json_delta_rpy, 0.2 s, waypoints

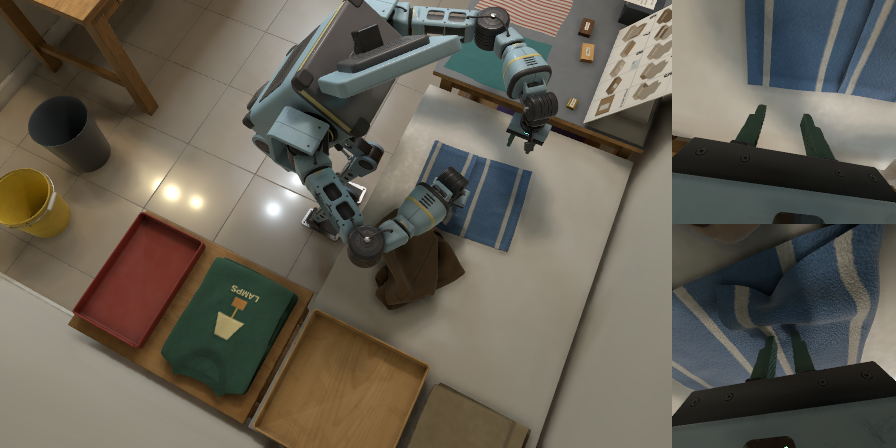R 495 -109 20, 1 21 -98, -100 1 -1, 21. L 623 118 108, 1 0 -100, -100 0 -1, 49. Base. Camera 548 -854 1543, -20 31 -93, 89 46 -4

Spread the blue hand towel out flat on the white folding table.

{"right": {"position": {"x": -0.4, "y": -16.0, "z": -2.0}, "rotation": {"roll": -0.1, "pitch": 0.1, "yaw": 0.0}}, "left": {"position": {"x": 0.2, "y": -0.1, "z": -0.2}}, "base": {"forward": 0.1, "left": 0.0, "turn_left": 0.0}}
